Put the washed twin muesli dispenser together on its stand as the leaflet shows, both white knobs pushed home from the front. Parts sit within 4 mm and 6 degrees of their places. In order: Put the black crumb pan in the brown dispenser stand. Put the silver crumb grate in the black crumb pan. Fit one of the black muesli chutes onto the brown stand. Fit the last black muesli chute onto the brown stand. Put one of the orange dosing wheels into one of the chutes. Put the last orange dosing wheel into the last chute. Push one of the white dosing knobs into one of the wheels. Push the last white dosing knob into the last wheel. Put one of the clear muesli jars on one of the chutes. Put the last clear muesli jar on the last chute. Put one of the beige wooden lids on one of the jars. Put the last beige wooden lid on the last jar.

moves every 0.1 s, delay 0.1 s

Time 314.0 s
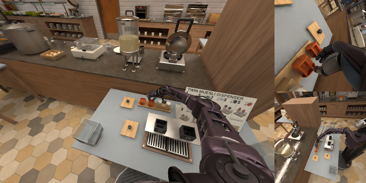C546 R529654377507596527404500526015t512525605i520553606m505553605r492534555l482533550e571586304 E486546

hold
hold
R499507498
R499514498
R499519498
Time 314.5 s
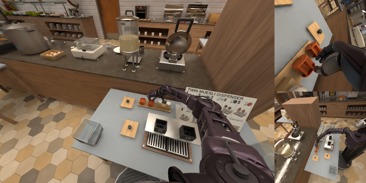C546 R529655377507596527404500526015t512525605i520553606m505553605r492534555l482533550e570587304 E486546

R499517498
R499514498
R499511498
hold
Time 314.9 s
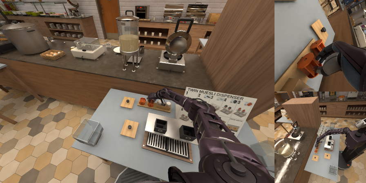C546 R529662376507596527404500526015t512525605i520553606m505553605r492534555l482533550e567591304 E486546

hold
hold
Rt500505500i500494500m500495500
hold
Rt500505500i500493499m500495500
